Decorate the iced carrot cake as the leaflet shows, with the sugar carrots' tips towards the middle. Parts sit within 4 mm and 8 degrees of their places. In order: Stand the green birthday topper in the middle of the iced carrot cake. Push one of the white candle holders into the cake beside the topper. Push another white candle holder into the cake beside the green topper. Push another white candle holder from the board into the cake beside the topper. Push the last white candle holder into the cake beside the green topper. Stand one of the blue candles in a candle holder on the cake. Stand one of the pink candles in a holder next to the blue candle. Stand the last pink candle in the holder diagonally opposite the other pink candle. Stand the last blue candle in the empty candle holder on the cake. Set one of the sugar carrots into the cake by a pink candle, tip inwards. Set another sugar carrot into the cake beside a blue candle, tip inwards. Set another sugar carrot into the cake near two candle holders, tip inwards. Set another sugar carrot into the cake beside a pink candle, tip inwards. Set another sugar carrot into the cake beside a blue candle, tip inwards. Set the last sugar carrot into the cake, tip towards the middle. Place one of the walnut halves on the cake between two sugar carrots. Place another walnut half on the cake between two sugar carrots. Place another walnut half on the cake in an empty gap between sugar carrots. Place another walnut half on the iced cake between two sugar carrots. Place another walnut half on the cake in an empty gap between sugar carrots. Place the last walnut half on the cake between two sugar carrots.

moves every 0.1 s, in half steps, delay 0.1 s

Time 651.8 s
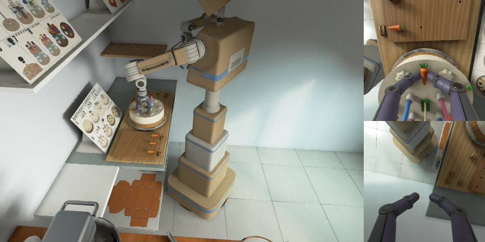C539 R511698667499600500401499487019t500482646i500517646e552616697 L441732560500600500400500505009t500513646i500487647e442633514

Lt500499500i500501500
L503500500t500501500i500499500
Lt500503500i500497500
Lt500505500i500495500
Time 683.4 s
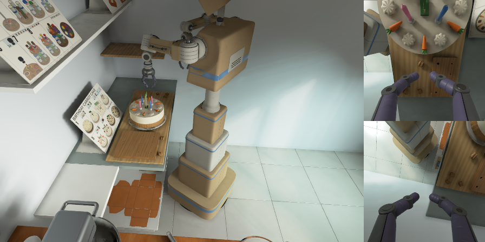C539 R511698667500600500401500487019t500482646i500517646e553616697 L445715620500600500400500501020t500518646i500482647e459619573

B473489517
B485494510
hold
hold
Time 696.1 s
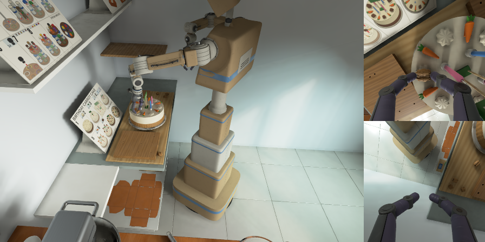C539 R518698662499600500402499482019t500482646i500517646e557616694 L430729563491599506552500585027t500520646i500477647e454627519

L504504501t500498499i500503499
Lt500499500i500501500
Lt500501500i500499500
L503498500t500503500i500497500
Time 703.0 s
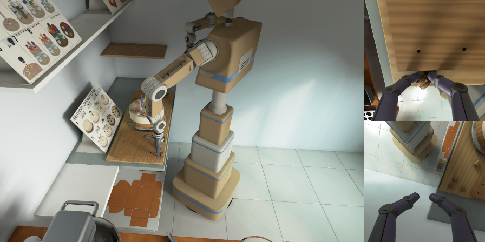C539 R518698662499600500402499482019t500482646i500517646e557616694 L471760494500600500506500600014t500514646i500484646e472636477

Lt500495500
Lt500494499i500504500
Lt500494499i500505500
Lt500495500i500505500
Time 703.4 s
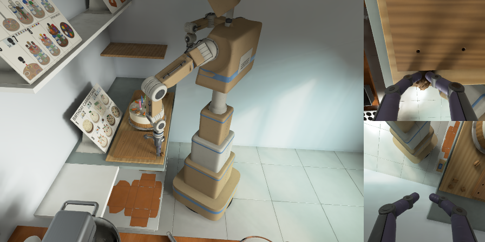C539 R518698662499600500402499482019t500482646i500517646e557616694 L471760495500600500506500600005t500509646i500488647e472636477

Lt500496500i500505500
L513496501i500505500
L528496499t500503500i500500499e510504490
L528496499t500517500i500487500e511504488
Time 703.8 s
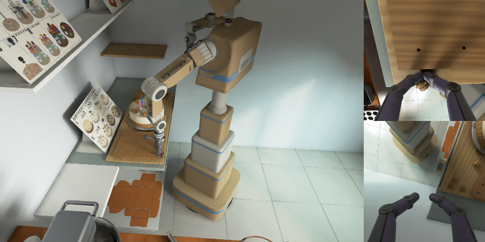C539 R518698662499600500402499482019t500482646i500517646e557616694 L472760494500600500506500600000t500506646i500492647e472636477

Lt500519500i500479500
Lt500519500
L503498500
hold
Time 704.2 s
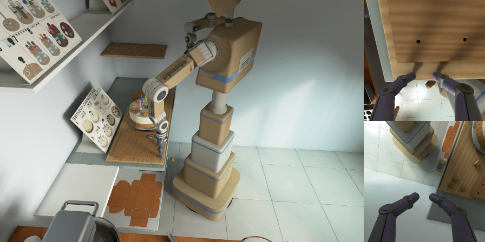C539 R518698662499600500402499482019t500482646i500517646e557616694 L475760494500600500506500600037t500527646i500473647e473636475

hold
hold
hold
hold
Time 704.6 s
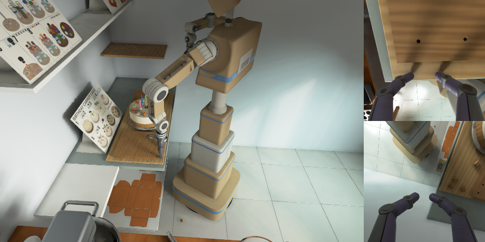C539 R518698662499600500402499482019t500482646i500517646e557616694 L475760494500600500506500600042t500530646i500471647e473636475

hold
hold
hold
hold
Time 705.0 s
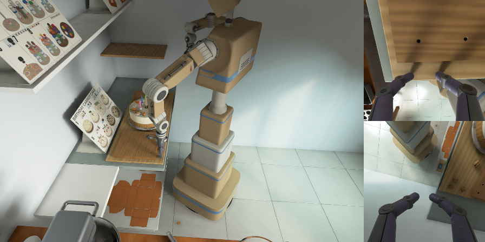C539 R518698662499600500402499482019t500482646i500517646e557616694 L475760494500600500506500600043t500530646i500471647e473636475

L501476501
L501458501501494499500t500501500i500498500
L501456501503470489500
L501470499502450480500
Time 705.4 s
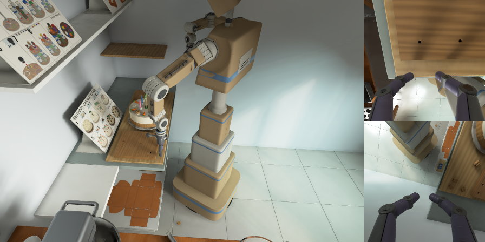C539 R518698662499600500402499482019t500482646i500517646e557616694 L475755494501600500503500600044t500531646i500470647e474633473

L499494499502452483500
L500514500501470490500
L501514501500486494500
L503504500
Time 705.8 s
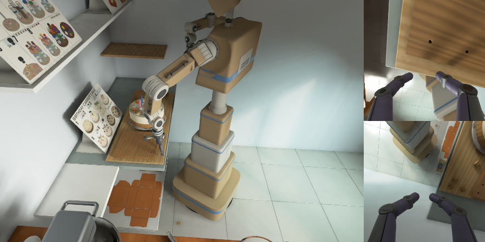C539 R518698662499600500402499482019t500482646i500517646e557616694 L474755494510599503475500597045t500531646i500469647e474632473

hold
hold
L514478500499492504500
L525454497497478509500
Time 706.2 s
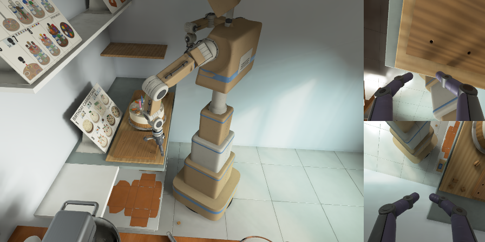C539 R518698662499600500402499482019t500482646i500517646e557616694 L474755494511599503473500596045t500531646i500469647e473633473

L541426492495460511500
L555408489493442513500
L565412487495420511500
L570422484496400507500
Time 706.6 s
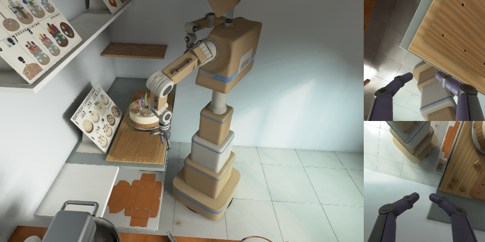C539 R518698662499600500402499482019t500482646i500517646e557616694 L483740492502600501444500583045t500531646i500469647e480623464

L567442481497390503500
L565456482500386500500
L562466482501388499500
L562464482501388501500e538468481
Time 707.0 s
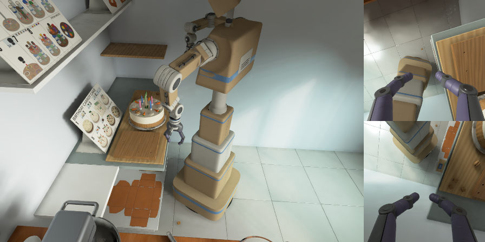C539 R518698662499600500402499482019t500482646i500517646e557616694 L496729488499600500402499520045t500531646i500469647e488612457

L562464482501390501500e534466485
L559466482503394500500e520466494
L558468480501398499500e508470500
L549472486500408500500e497478503
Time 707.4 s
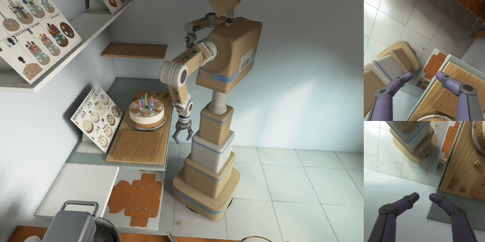C539 R518698662499600500402499482019t500482646i500517646e557616694 L508722484499600500416500445045t500531646i500469647e494605454

L538478489500432500500e492488506
L527484492500456500500e489494506
L514490497501478501500e490498504
L508496500e496502502
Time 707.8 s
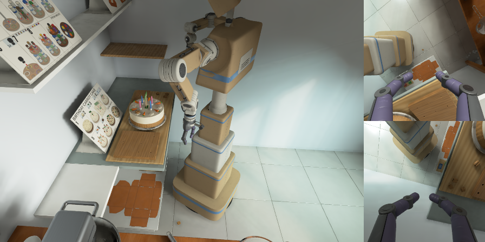C539 R518698662499600500402499482019t500482646i500517646e557616694 L514718482500600500448499414045t500531646i500469647e493602455

hold
L504498501500500500500
hold
L503498500
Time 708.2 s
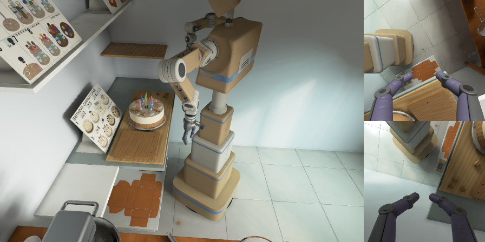C539 R518698662499600500402499482019t500482646i500517646e557616694 L514718482499600500450500414045t500531646i500469647e493602455

hold
B499500501
B493496511
B483488528
B473480545
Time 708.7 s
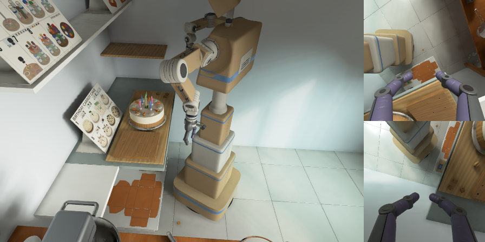C539 R518698661500600500402500480019t500482646i500517646e557616694 L517718481500600500451500413045t500531646i500469647e495602454

B466476556
B464474559
B468477553
B475482541
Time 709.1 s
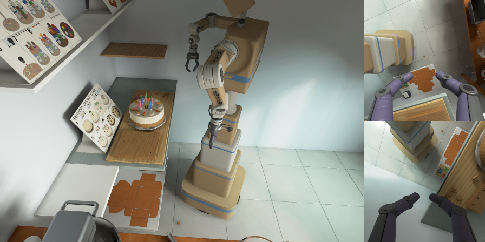C539 R524698652499600500407499464019t500482646i500517646e556616691 L555718475499600500467500406045t500531646i500469647e538602445

B487491521
hold
hold
hold
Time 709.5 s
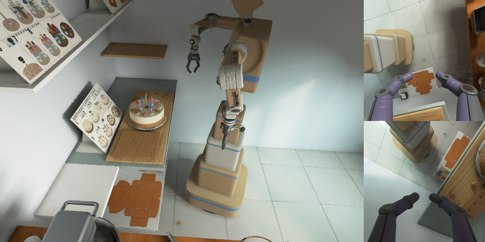C539 R524698651499600500408499460019t500482646i500517646e555616690 L562718475499600500471500404045t500531646i500469647e547602444

hold
hold
hold
hold
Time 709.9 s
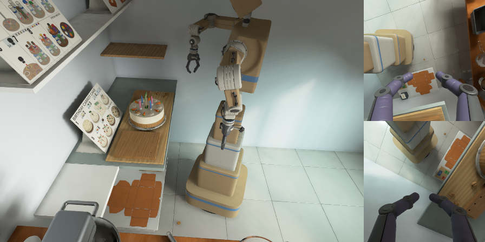C539 R525698651499600500408499460019t500482646i500517646e555616691 L562718474499600500471500404045t500531646i500469647e547602444

hold
hold
hold
R504498501 L504498501
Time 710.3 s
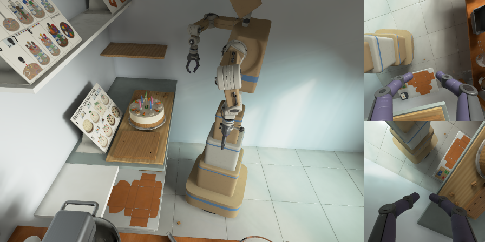C539 R524698651499600500408499460019t500482646i500517646e555616691 L562718474499600500471500404045t500531646i500469647e547602444

R504502501 L504502501
R503510503e499510499 L504508501e493512502
R501518501e499518499 L504516501e493520502
R503522500e499526499 L503522503e496526502
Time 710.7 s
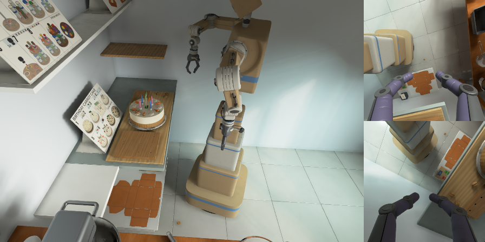C539 R524700651499600500408499460019t500482646i500517646e555617691 L562720474499600500471500404045t500531646i500469647e546603444

R504528501e499530499 L501528501e496532502
R504536501e500538500 L503536503e493540502
R503542503e499544499 L504542501e493546502
R501546501e499548499 L504548501e493552502
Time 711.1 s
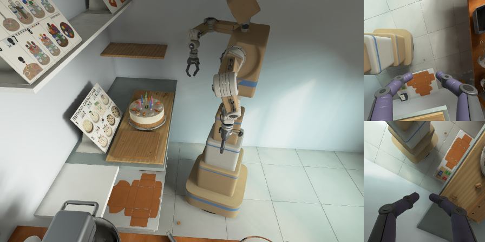C539 R524708651499600500408499460019t500482646i500517646e555625691 L562728474500600500471500404045t500531646i500469647e545613444

R501552501e499552499 L501552501e493556502
R503552500e499552499 L503552503e494556500
R504550501e499550499 L504548501e496552502
R504546501e500548500 L504544501e497548500
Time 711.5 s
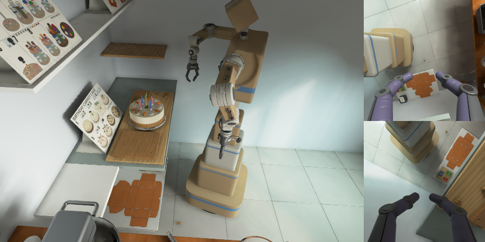C539 R524718651500600500408499460019t500482646i500517646e555634691 L562738475499600500471500404045t500531646i500469647e544622444

R504540501e500542500 L504540501e497542500
R503538500e499540499 L503538500e497542500
R503536500e499538499 L503534500e496538502
R501534501e499538499 L501534501e499536501
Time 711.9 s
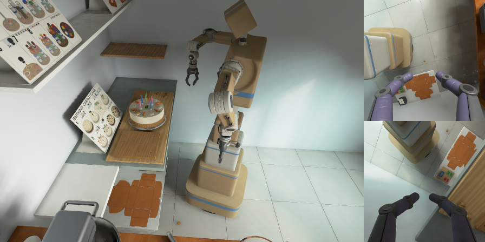C539 R524727651499600500408499460019t500482646i500517646e555643691 L562747474499600500471500404045t500531646i500469647e543631444

R503538503e500540500 L503538503e499540501
R504544501e499546499 L504544501e497546500
R503536500e499538499 L504534501e496538502
R501532501e499536499 L503532500e499534501
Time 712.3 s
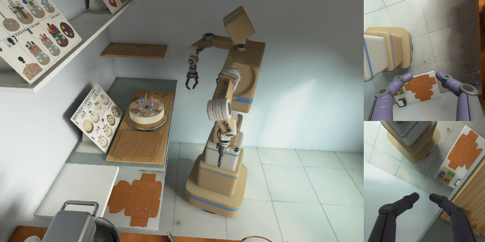C539 R524735651499600500408499460019t500482646i500517646e555651691 L562756475499600500471500404045t500531646i500469647e543640445

R503536503e499538499 L503536500e499536501
R504540501e499542499 L503540500e499542501
R503538500e499542499 L503538503e499542501
R501540501e499542499 L503538503e499540501
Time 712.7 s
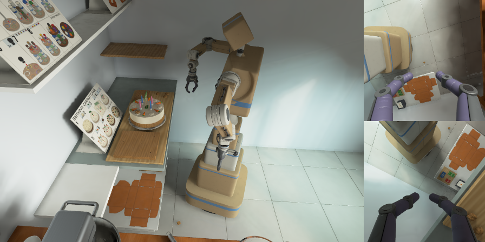C539 R525743651499600500408499460019t500482646i500517646e555659691 L562764474499600500471500404045t500531646i500469647e542648445

R501542501e499544499 L503542500e496544502
R503540500e499542499 L503540500e496542502
R503534500e497538500 L504534501e496538502
R504538501e497540500 L503536503e496540502
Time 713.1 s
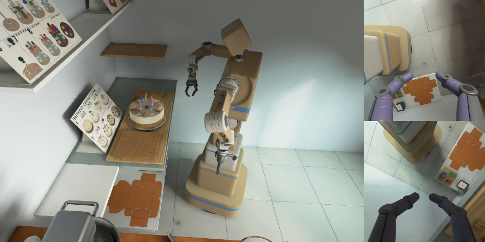C539 R524753650499600500408499460019t500482646i500517646e554670691 L562773474499600500471500404045t500531646i500469647e541659445

R503546503e497546500 L501544501e496546502
R501548501e497548500 L501546501e496548502
R501544501e497548500 L503544500e496548502
R503546500e497550500 L504546501e496550502
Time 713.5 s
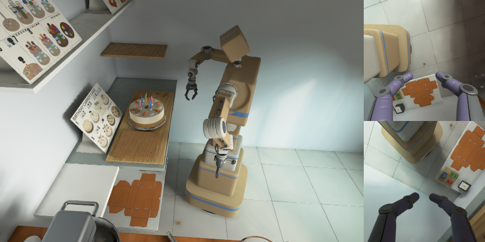C539 R524763651499600500408499460019t500482646i500517646e554680691 L562783475500600500471500404045t500531646i500469647e541669445

R503544500e497546500 L503544500e496546502
R503544500e497546500 L503544503e496548502
R501544501e497546500 L501544501e496546502
R501540501e497544500 L501540501e496544502
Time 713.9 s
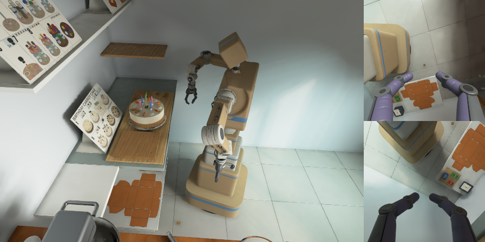C539 R524772651499600500408499460019t500482646i500517646e554689692 L562792475500600500471500404045t500531646i500469647e540679446

R504536501e497540500 L503536500e496540502
R504534501e497538500 L504534501e496538502
R501534501e497536500 L504534501e496536502
R501532501e497534500 L503532503e496534502
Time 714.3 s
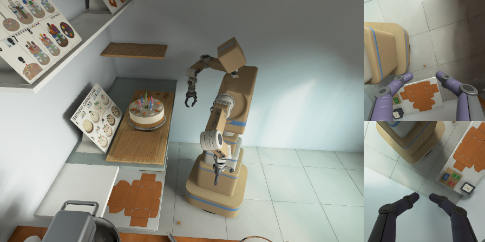C539 R525779651499600500408499460019t500482646i500517646e553695692 L562799474499600500471500404045t500531646i500469647e539685446

R503530500e497532500 L501530501e497534503
R501532501e496534502 L503530500e496534502
R501540501e496542502 L503538500e494542503
R501542501e496544502 L503542500e493546502
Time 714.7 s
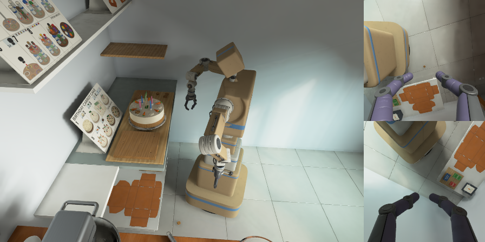C539 R524787651499600500408499460019t500482646i500517646e553704692 L562808474500600500471500404045t500531646i500469647e538695446

R503540500e496542502 L501540501e493544502
R503534500e496538502 L501534501e493538502
R503530500e496536502 L503530503e493534502
R501524501e496530502 L503524500e494530503
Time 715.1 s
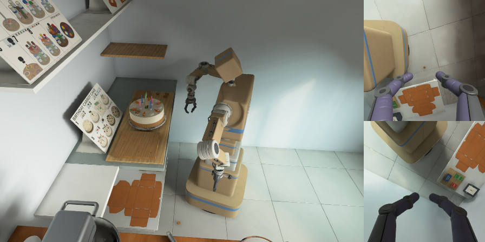C539 R525795650499600500408499460019t500482646i500517646e552711693 L562815474500600500471500404045t500531646i500469647e537702446

R501516501e496522502 L501516501e494522503
R503508503 L503508500e496512502
Le496504502
L501500501
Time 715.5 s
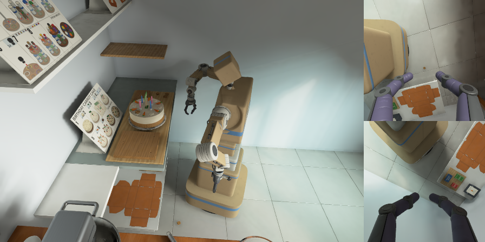C539 R524797651499600500408499460019t500482646i500517646e552715693 L562818474499600500471500404045t500531646i500469647e536707447

hold
hold
hold
R503502500 L503500500
R503508500e499510499 L503506500e499508501
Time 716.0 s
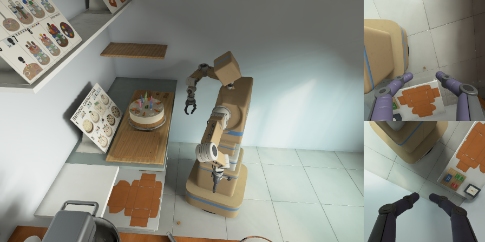C539 R524798651499600500408499460019t500482646i500517646e552715693 L562818475499600500471500404045t500531646i500469647e536707447

R501516501e497518500 L504514501e496518502
R501524501e496526502 L504522501e494526500
R501530501e496534502 L501530501e493534502
R503538500e494540500 L501538501e493542502
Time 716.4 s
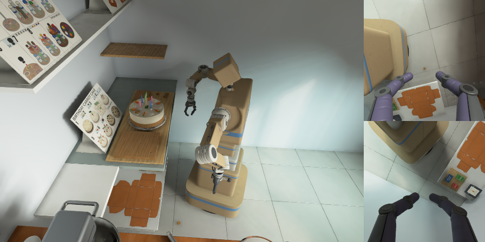C539 R525802651499600500408499460019t500482646i500517646e551719693 L562822475500600500471500404045t500531646i500469647e535710447

R503546500e494544500 L503544500e493548502
R503546500e494544500 L503544500e496546502
R503538500e496540502 L503538500e496542502
R503534500e494536503 L503534500e494538503
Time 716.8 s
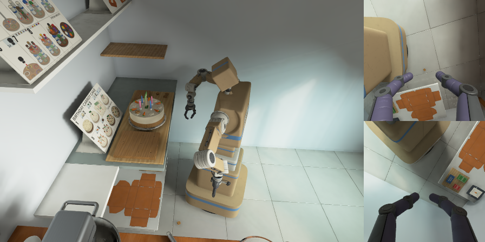C539 R525813651500600500408500460019t500482646i500517646e550729694 L562833475500600500471500404045t500531646i500469647e534722447

R501536501e493540502 L503536500499500499500e493540502
R501542501499500499500e493546502 L501540501e492546503
R501542501e493546502 L501540501e493546502
R501544501e493544502 L504540501e494548503
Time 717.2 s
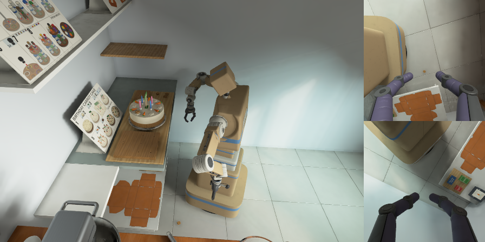C539 R525820651500600499408500460019t500482646i500517646e549736694 L562840474500600499471500404045t500531646i500469647e533729448

R503540500e493542502 L501538501e494546503
R503538500e492542500 L503536500e493544502
R503540500e492544500 L501540501e493548502
R501540501e492542500 L503540500e493548502
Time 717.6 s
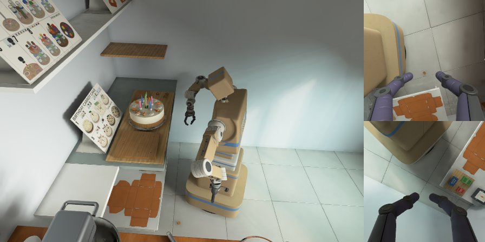C539 R525829651500600499408500460019t500482646i500517646e548745695 L562848474500600499471500404045t500531646i500469647e532739448

R501540501e492542500 L503540500e494546503
R503540500500500500500e490542502 L503538500e494544503
R503540500e490544502 L503538500e492546503
R501542501e490544502 L501540501e492548503
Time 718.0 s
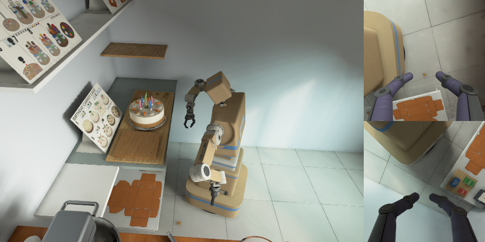C539 R525839650500600499408500460019t500482646i500517646e546756696 L562858474500600500471500404045t500531646i500469647e530751449

R501540501e492544503 L501540501e493548502
R503540500e490544502 L501540501e493546502
R500538500e490542502 L503538500e492544503
R501536501e490540502 L503536500e493544502
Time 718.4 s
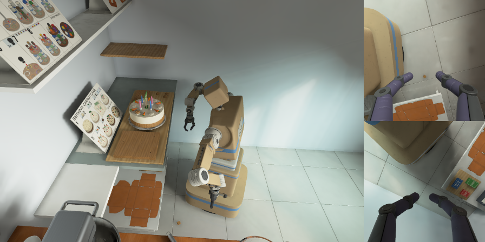C539 R525846651500600499408500460019t500482646i500517646e545762696 L562866474500600499471500404045t500531646i500469647e530759449

R503540500e490542502 L501538501e493546502
R501540501e490542502 L499538501e492546503
R500540500e490542502 L503538500e492546503
R503536500e490540502 L503538500e494544503
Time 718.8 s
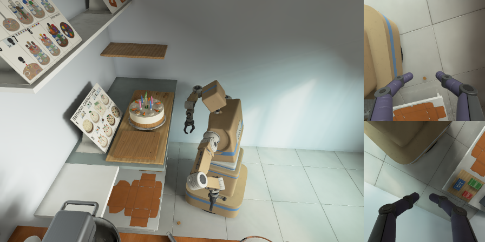C539 R525855651500600499408500460019t500482646i500517646e543771697 L562874474500600499471500404045t500531646i500469647e528769450

R503534500e490538502 L501536501e494542503
R501534501e490538502 L501534501e493540502
R501538501e489540503 L501534501e493542502
R501536501e489540503 L500536500e493544502
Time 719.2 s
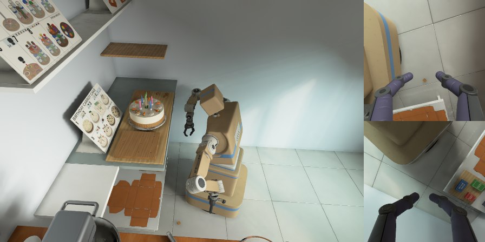C539 R525863651500600499408500460019t500482646i500517646e541779698 L563882474500600500471500404045t500531646i500469647e527778450

R500538500e489542503 L500540500e492548503
R500540500e487544502 L500542500e494550503
R500542500e487544502 L501542501e494550503
R501536501e487540502 L501536501e494548503
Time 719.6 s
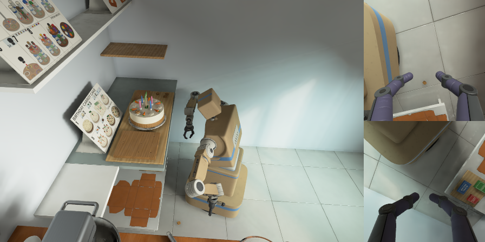C539 R525871651500600499408500460019t500482646i500517646e539787698 L562891474500600499471500404045t500531646i500469647e526788451

R501526501e489534503 L501528501e492544503
R501518501e490526502 L500520500501500501500e493532502
R500510500501500501500 L500512500e496518502
L500506500
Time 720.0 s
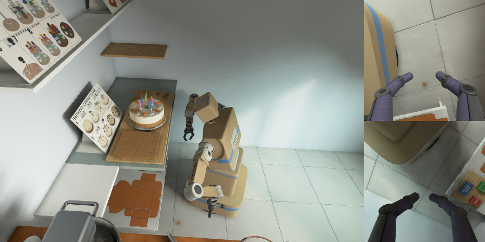C539 R525877651500600500408500460019t500482646i500517646e537794699 L562897474500600500471500404045t500531646i500469647e525797451

hold
hold
hold
hold
L489510506500494506500t500498499i500503499
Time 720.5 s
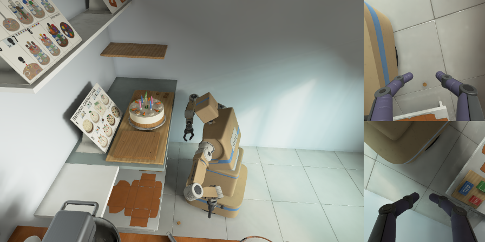C539 R524877651499600500408500460019t500482646i500517646e536794699 L562898475500600500471500404045t500531646i500469647e525797451

R501498501 L472526509502488510500t500495499i500506499
L454544514503482517500t500499500i500501500
L437560517505476521500t500497499i500505499
L424572522503470525500t500501500i500499500
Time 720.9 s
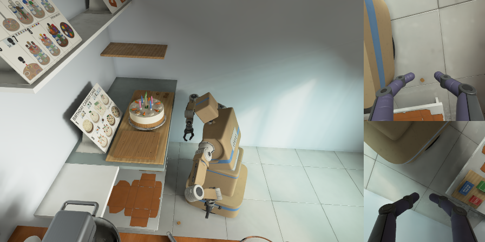C539 R524877651500600500408500460019t500482646i500517646e536794699 L555904477491600501480500402039t500528646i500473646e526800451

L416580525502466527500
L416580527501466528500e537570510
L413582528498466528500
L414582526495466528500
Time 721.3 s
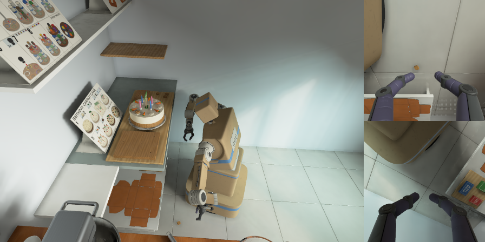C539 R524877651500600500408500460019t500482646i500517646e537794699 L537921482472596499503500400040t500529646i500472646e532813452

L413584528495466528500
L416582527494466527500
L416582527494466527500
L426582529491470524500
